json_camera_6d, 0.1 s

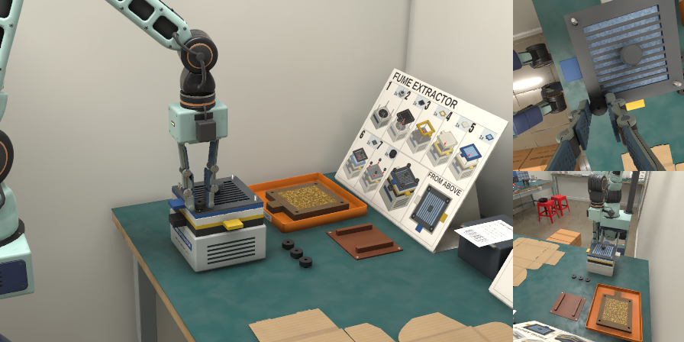R -108 48 1579, -1 92 39, 92 -14 37, 25. Base. Camera 806, 1 -92 -38
{"arm": {"position": [-0.108, 0.048, 1.579], "rotation": [-0.401, -0.359, 0.843, 0.916, -0.145, 0.375], "gripper": 0.025}, "base": [0.000, 0.000, 0.000]}

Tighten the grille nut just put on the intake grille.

{"arm": {"position": [-0.108, 0.047, 1.579], "rotation": [0.058, -0.386, 0.921, 0.998, 0.032, -0.050], "gripper": 0.019}, "base": [0.000, 0.000, 0.000]}
